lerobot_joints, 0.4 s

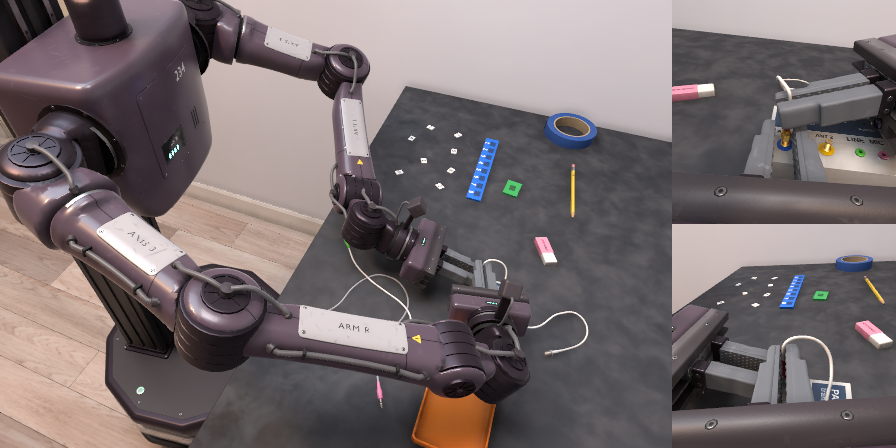R joints 79 25 -100 41 -13 74 -118, 667 -58 71, -6 97 -21, 100 6 0, 4. L joints 71 17 -103 88 23 -64 -101, 661 -53 45, 96 -11 -25, -12 -99 0, 15. Torso joints 554. Camera 546 -589 706, -16 66 -73, 97 23 0
{"right_j1.pos": 79.4, "right_j2.pos": 25.2, "right_j3.pos": -100.4, "right_j4.pos": 41.3, "right_j5.pos": -12.6, "right_j6.pos": 74.0, "right_j7.pos": -117.9, "right_grip.pos": 3, "left_j1.pos": 70.9, "left_j2.pos": 17.3, "left_j3.pos": -103.0, "left_j4.pos": 87.8, "left_j5.pos": 22.6, "left_j6.pos": -63.8, "left_j7.pos": -100.5, "left_grip.pos": 13, "t1.pos": 553.7}

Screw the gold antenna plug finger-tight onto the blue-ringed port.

{"right_j1.pos": 79.4, "right_j2.pos": 25.3, "right_j3.pos": -100.2, "right_j4.pos": 41.3, "right_j5.pos": -12.6, "right_j6.pos": 73.8, "right_j7.pos": -117.9, "right_grip.pos": 1, "left_j1.pos": 71.5, "left_j2.pos": 4.4, "left_j3.pos": -106.6, "left_j4.pos": 76.1, "left_j5.pos": 28.9, "left_j6.pos": -82.9, "left_j7.pos": -98.4, "left_grip.pos": 0, "t1.pos": 553.8}
